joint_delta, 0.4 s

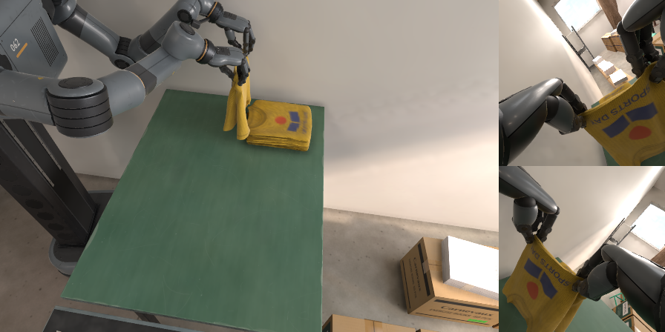R joints 86 44 -90 104 34 -57 96, 642 62 270, 24 16 -96, 95 14 27, 1, tips 20 35 124, 24 53 126, 6 52 125, -13 48 121. L joints 29 15 -6 107 12 -80 12, 666 202 268, 26 -4 -96, -96 13 -26, 0, tips 9 -37 123, 24 -51 125, 6 -56 127, -13 -47 121. Torso joints 664. Base. Camera 635 -767 858, 4 63 -78, 100 -4 2

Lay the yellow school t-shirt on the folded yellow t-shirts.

R492495497487493509498499t503542477i498471486m500487493r500500500 L500499498487499513498499t514458476i498525487m500519490r499499500 B500500500
